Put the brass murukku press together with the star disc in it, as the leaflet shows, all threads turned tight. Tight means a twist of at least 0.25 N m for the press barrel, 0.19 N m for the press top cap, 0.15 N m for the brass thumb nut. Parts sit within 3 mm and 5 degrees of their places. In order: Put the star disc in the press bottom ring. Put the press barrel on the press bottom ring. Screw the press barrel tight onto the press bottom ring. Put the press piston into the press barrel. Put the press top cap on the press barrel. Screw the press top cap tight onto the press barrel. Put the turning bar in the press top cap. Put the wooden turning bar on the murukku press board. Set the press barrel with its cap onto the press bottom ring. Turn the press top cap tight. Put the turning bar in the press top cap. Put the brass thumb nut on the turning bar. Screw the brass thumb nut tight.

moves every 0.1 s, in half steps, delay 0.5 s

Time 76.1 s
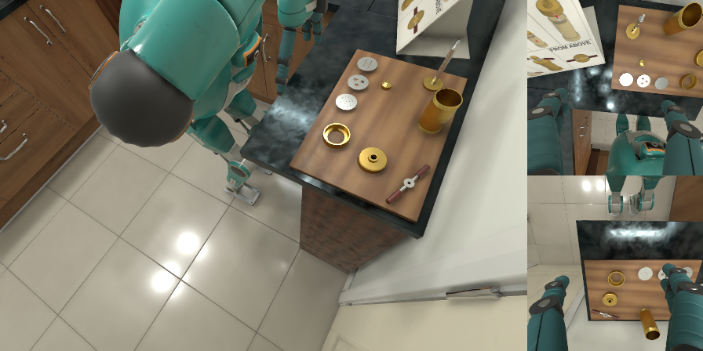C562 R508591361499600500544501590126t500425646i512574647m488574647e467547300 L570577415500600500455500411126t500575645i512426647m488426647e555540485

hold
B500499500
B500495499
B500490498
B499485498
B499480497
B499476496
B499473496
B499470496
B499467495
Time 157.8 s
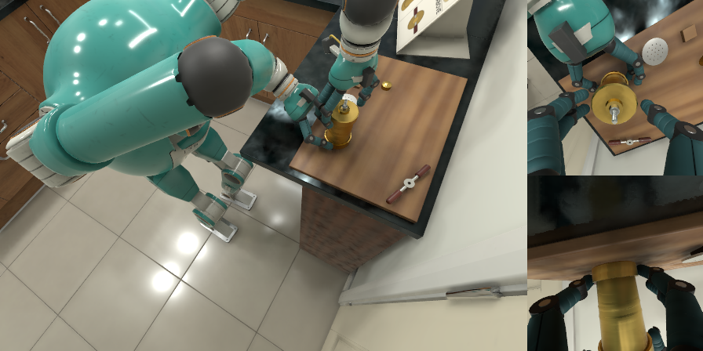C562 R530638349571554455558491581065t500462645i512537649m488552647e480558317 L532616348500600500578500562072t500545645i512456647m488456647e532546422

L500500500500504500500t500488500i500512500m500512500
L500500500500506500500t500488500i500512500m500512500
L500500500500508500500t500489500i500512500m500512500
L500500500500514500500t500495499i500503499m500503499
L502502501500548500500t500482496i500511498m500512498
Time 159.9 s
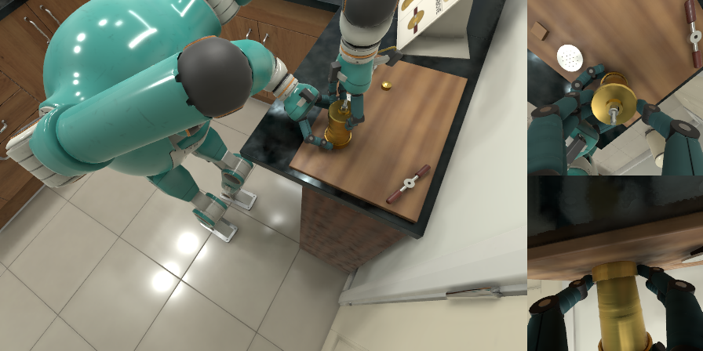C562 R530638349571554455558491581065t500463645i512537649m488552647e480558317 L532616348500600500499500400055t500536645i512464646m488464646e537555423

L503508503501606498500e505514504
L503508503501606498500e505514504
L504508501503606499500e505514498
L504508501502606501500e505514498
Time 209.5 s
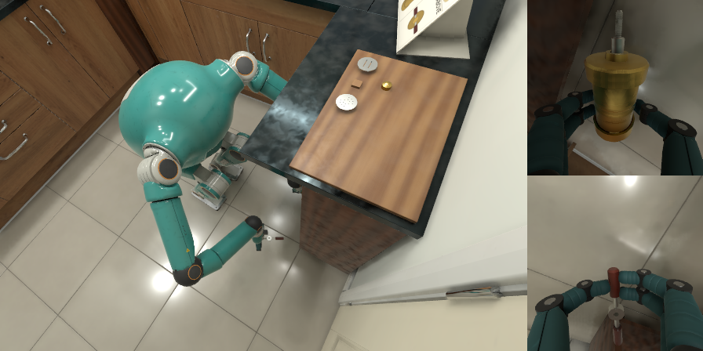C562 R464811327500600500501500600008t500486628i512511630m488511630e419715280 L521823393521597515402521500048t500532645i512467646m488467646e530715434

hold
B499500500
B494497502
B485490505
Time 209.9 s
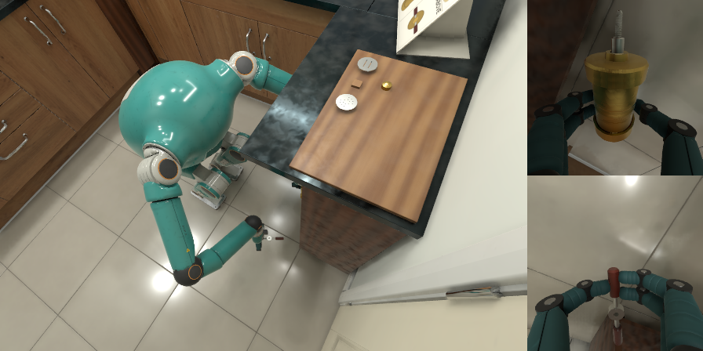C562 R464811328500600500501500600008t500486628i512511630m488511630e419715280 L521818394515598510401515500048t500532645i512467646m488467646e534710440

B473483509
B463477512
B455472514
Rt500509495 B451468516
B448467517
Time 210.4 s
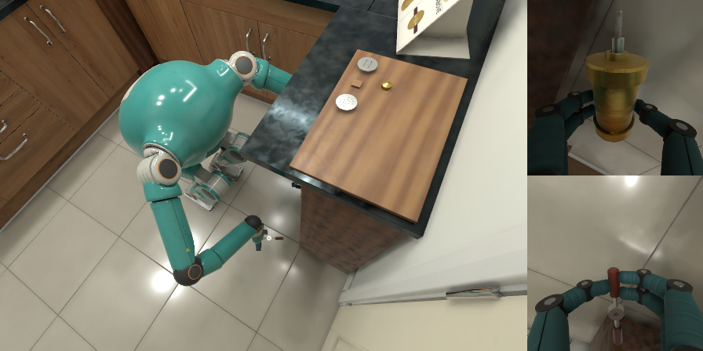C562 R462811328500600500501500600008t500486628i512511630m488511630e417715280 L519818395515598511401515500048t500532645i512467646m488467646e530710440

B448467517
B452470516
B459473514
B467478512
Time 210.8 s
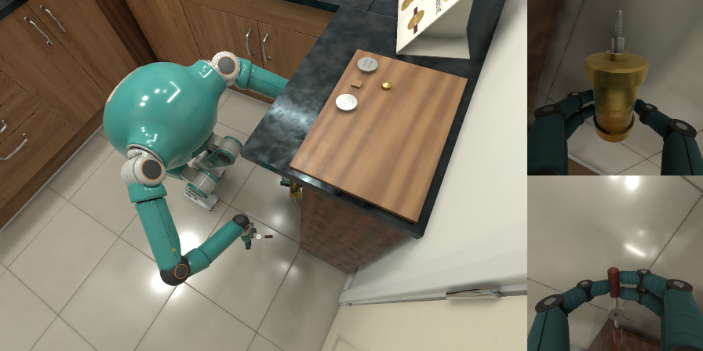C562 R446811330500600500497500600008t500486628i512511630m488511630e401715280 L500818398514598511401515496048t500532645i512467646m488467646e508710445

B476485508
B487493504
hold
hold
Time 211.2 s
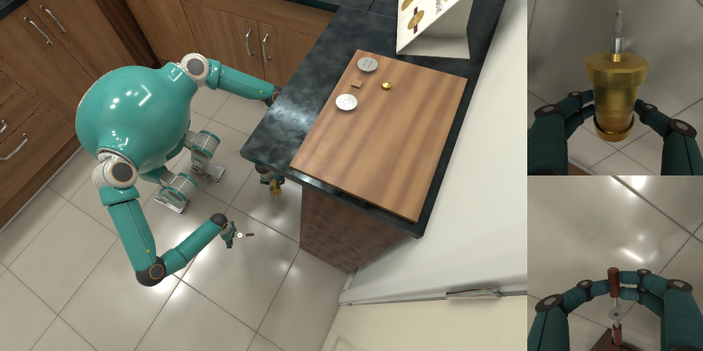C562 R425811331500600500492500600008t500486628i512511630m488511630e383715280 L475818402514598512402515491048t500532645i512467646m488467646e481710449

hold
hold
hold
L500492500
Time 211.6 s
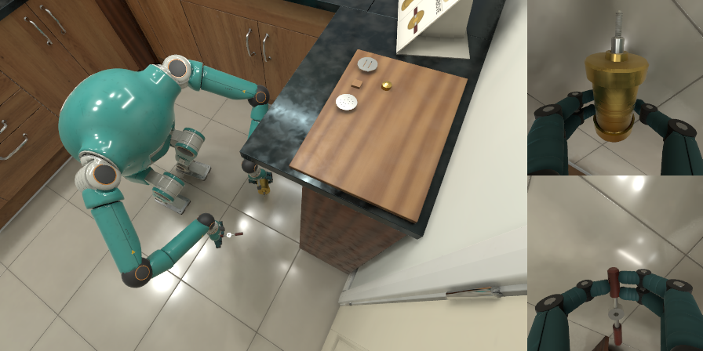C562 R416811331500600500490500600008t500486628i512511630m488511630e377715279 L465818404514598512402515489048t500532645i512467646m488467646e473710450

R500496500 L500490500
R500488500e491496501 L500484500e497494508
R500480500e487490502 L498476499e494488511
R499474502e488482504 L500468500e494478511
R500466500e488474504 L501460498e493470508
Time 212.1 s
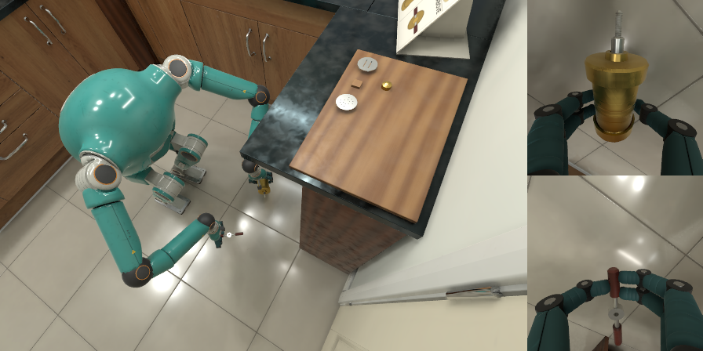C562 R416811331500600500490500600008t500486628i512511630m488511630e377715279 L465818404514598512402515489048t500532645i512467646m488467646e473710451

R501456498e488466504 L503452499e492462510
R501450498e486460504 L501444498e492456510
R500446500e488456504 L500440500e492452510
R502448501499500497500e490456505 L500444500e491452507
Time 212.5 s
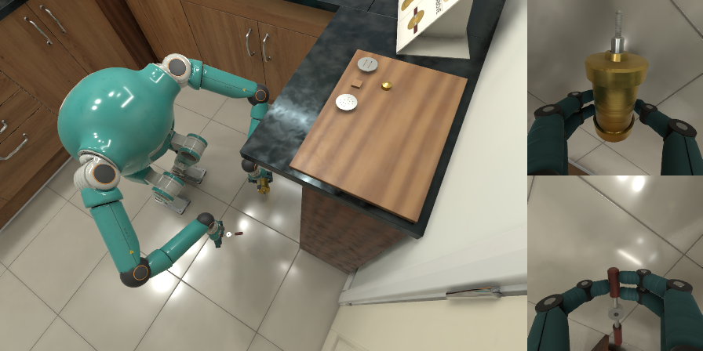C562 R416808331500600500490500600008t500486628i512511630m488511630e375712280 L465815404514598512402515489048t500532645i512467646m488467646e472708452

R500456500e491458507 L503452499499500497500e490454505
R501460498e490458509 L501454498e489456502
R501458498e490458509 L499452497e487454502
R500456500e490454509 L501450498e487452502
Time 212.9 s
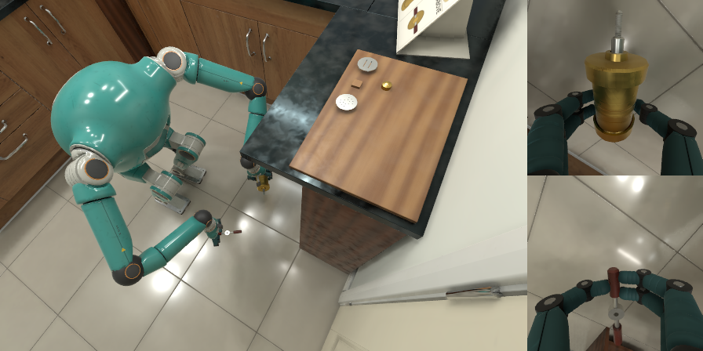C562 R416798331500600500490500600008t500486628i512511630m488511630e372704280 L466805404514598512402515489048t500532645i512467646m488467646e470699454

R500454500e492454510 L503450499e487450502
R500454500e492454510 L500450500e486450504
R500458500e492456510 L500454500e487452502
R500458500e492456510 L500452500e487452502
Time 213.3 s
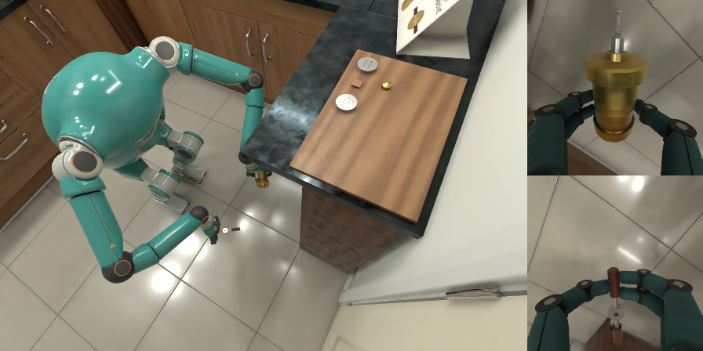C562 R417788331501600499490501600008t500486628i512511630m488511630e370695282 L466795404514598512402516489048t500532645i512467646m488467646e468689455

R500460500e492456510 L500454500e487454502
R500458500e493456508 L501452498e487452500
R500458500e493458508 L500454500e489454501
R500460500t500509496i500490495m500489493e493460508 L498456499e489456501
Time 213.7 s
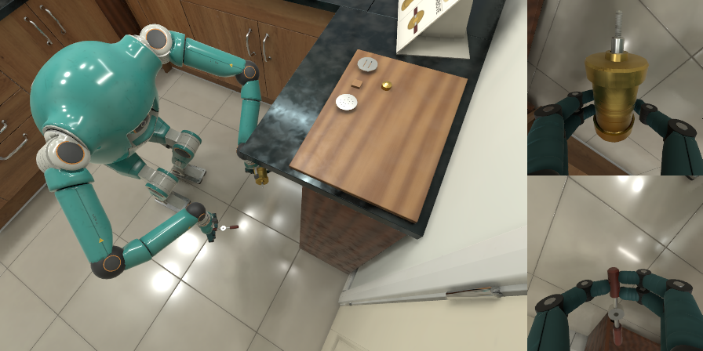C562 R417778331501600499490501599008t500486628i512511630m488511630e368685284 L466785404515598512402516489048t500532645i512467646m488467646e464679455

R500458500e493458508 L498454499e489456501
R500456500e494456506 L500452500e491454501
R500458500e495458507 L500454500e491456501
R500460500e495462507 L500456500e491458501
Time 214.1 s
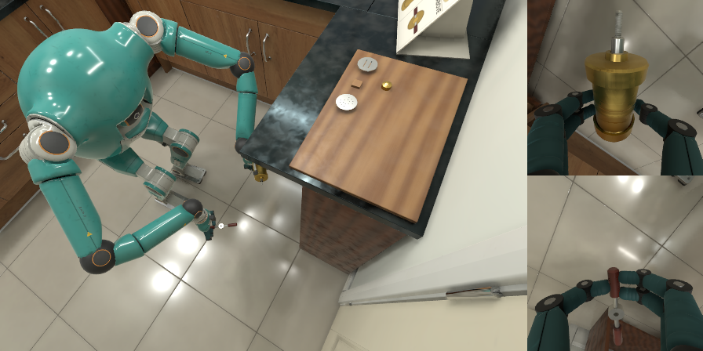C562 R417769331501600499490501600008t500486628i512511630m488511630e367675286 L466776403515598512402516489048t500532645i512467646m488467646e462669454

R500462500e495462507 L498456499e491458501
R500460500e495460507 L500454500e493456502
R497458501e494460504 L500454500e493456502
R500458500e494460504 L500454500e496456501
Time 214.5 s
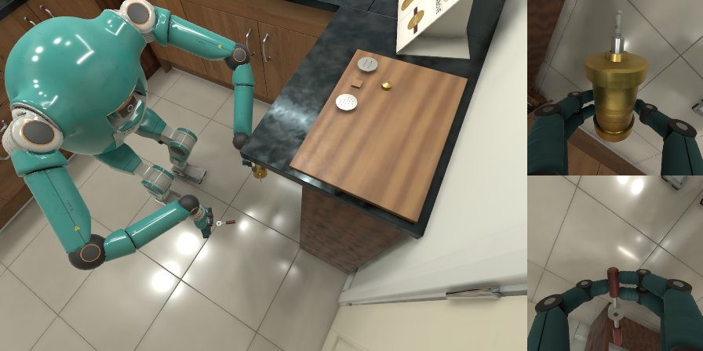C562 R417760331501600499490501600008t500486629i512511630m488511629e366666288 L466767403515598512402516489048t500532645i512467646m488467646e459660454

R500458500t500511494m500491495e494462504 L498454499e496456501
R498458499e494462504 L498454499500500500500e495456502
R498458499e494462504 L501452498e495458502
R500460500e496462505 L500454500e495458502
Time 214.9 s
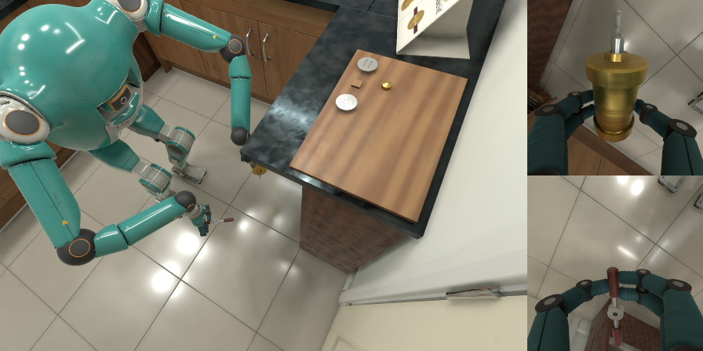C562 R417751331501600499490501599008t500485630i512510629m488510629e364657289 L466758404515598512402516489048t500532645i512467646m488467646e457651454

R500458500e496462505 L500454500e495456502
R497462501e494464506 L498456499e496458501
R497468501502500501500e495468509 L498462499e492462499
R498474499e495474509 L497470501e492470499
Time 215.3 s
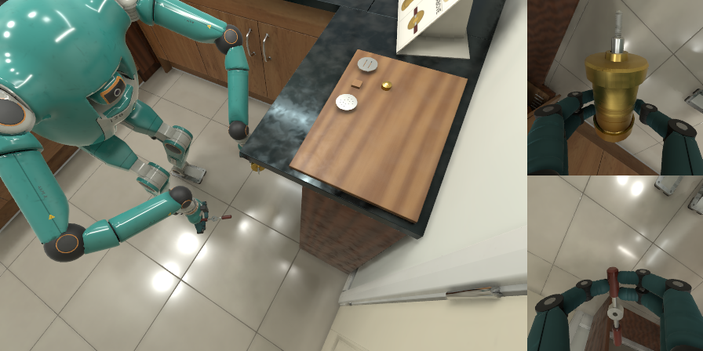C562 R417742331501600499490501600008t500485630i512510629m488510629e363649290 L466749404514598512402516489048t500532645i512467646m488467646e456643454

R498482499e495484507 L497480501499500502500e494480500
R497492501499500502500e496496505 L496488501
hold
R499498502
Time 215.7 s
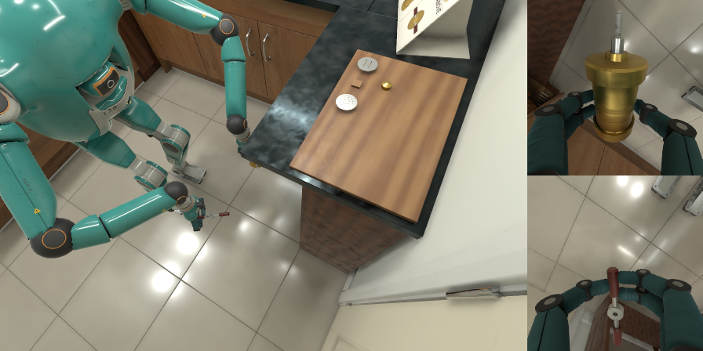C562 R417734331501600499490501600008t500485630i512510629m488510629e362641291 L466741403514598512402516489048t500532645i512467646m488467646e454634454

R500498500
Rt500511493i500492496
hold
R500488500 L501486498498500499500
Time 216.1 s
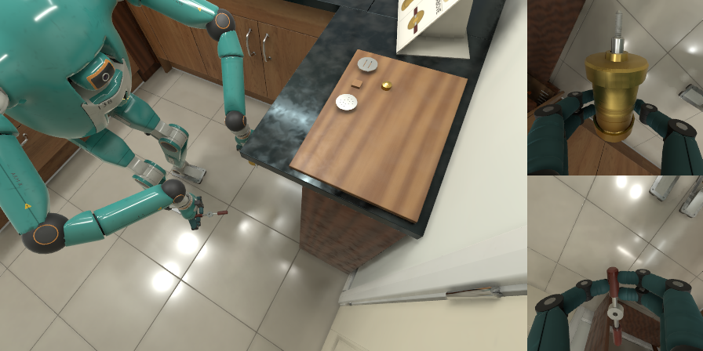C562 R416731331500600500490500599008t500485630i512510629m488510629e361639292 L465738404513598512402515489048t500532645i512467646m488467646e453632454

R502472501501498498500 L499472496494502500500
R506448502501496498500 L496452492485504499500
R508424503500494500500m500492496 L493434489479508499500
R508406503500492500500 L494420485475508500500
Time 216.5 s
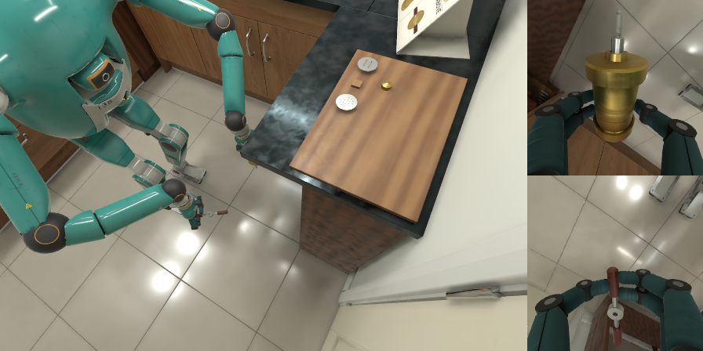C562 R416731331499600500490500600008t500485630i512510629m488510629e361640293 L465738404513598512402515489048t500532645i512467646m488467646e453632454

R509398505500492500500 L493410483472508501500
R509396505500492500500 L491404482470510502500
R509396505499492502500 L491406484470510502500
R509394503499492502500 L493404483468510502500
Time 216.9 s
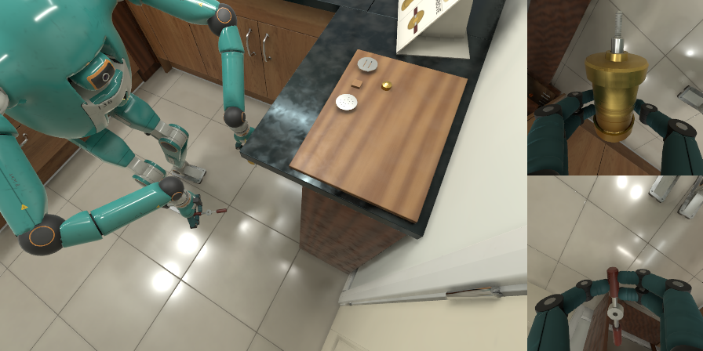C562 R417723332500600500488500599008t500485630i512510629m488510629e361635289 L465732403514599505402514490048t500532645i512467646m488467646e456627461

R509394503502492501500 L493404483468510502500
R509396505502490501500t500512492 L493406485470508502500
R509396505500490500500 L491406484469508504500
R509394505500492500500 L493406483469510504500
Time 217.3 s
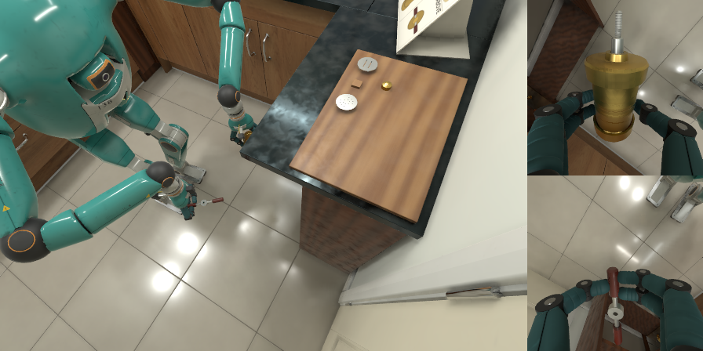C562 R419701332501600500482500598008t500485630i512510629m488511629e363625284 L463713399513598483401512494048t500532645i512467646m488467646e459616474

R509394503500492500500e521444495 L493406483469510504500e492452542
R509396503499492502500e522444497 L491406484469508504500e491454537
R509396503499492502500e521448501 L491406484469508504500e489458537
R513394506500490500500 L493406483469508504500i500525492m500524494e486460533
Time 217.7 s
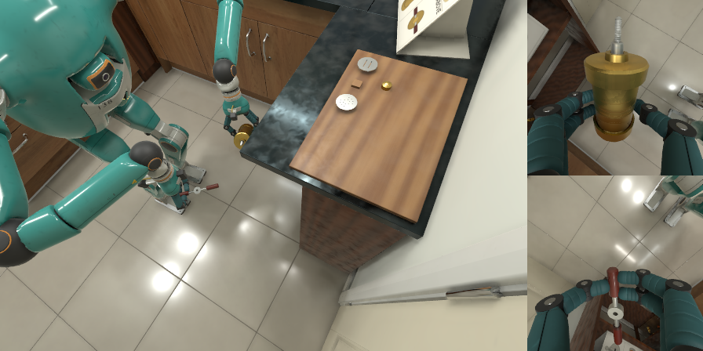C562 R421678333500600500475500597008t500485630i512510629m488511629e366614281 L462694395510591460401510498048t500532645i512467646m488467646e458607487

R516396508500490500500 L493406483469508504500e487456531
R531404513502490501500e537436515 L493408483468508506500
R551414518502490501500e547424525 L493408483468508506500
R571432522500490500500e557436537 L493408483468506506500
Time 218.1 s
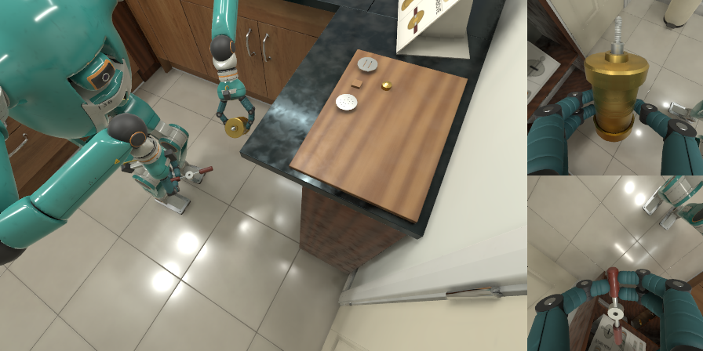C562 R423656334500600500469500595008t500486629i512510629m488511629e371602281 L460674390505580440400507502048t500532645i512467646m488467646e456597496

R586460526500490500500e568468549 L491410484470506507500
R596480529500490500500e571488557 L491410482470508507500
R600496530500490500500 L492410480470508507500
R596504529499490497500 L493414483471506505500
